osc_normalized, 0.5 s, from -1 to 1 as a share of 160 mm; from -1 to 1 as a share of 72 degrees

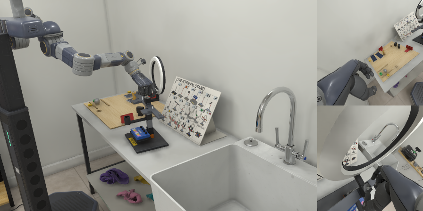R 380 -561 254, 0 0 -100, 9 -100 0, 25, tips 16 19 107, 17 74 108, 6 44 72, -10 41 63, -22 39 57. L 348 329 493, -8 -16 -98, -91 42 0, 27, tips 14 -26 124, 24 -68 125, 6 -68 126, -10 -40 66, -21 -39 59. Base. Camera -703 -1781 828, 64 68 -36, 70 -71 -8

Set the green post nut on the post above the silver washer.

[-0.051, 0.013, 0.150, 0.000, 0.000, 0.000, 0.53, 0.000, 0.000, 0.000, 0.000, 0.000, 0.000, 0.000, 0.000, 0.000, 0.003, -0.008, 0.015, -0.001, 0.001, 0.011, 0.000, 0.000, 0.000, 0.000, 0.000, 0.000, 0.44, 0.000, 0.000, 0.000, 0.000, 0.000, 0.000, 0.000, 0.000, 0.000, 0.000, 0.000, 0.000, 0.000, 0.000, 0.000, 0.000, 0.000, 0.000]
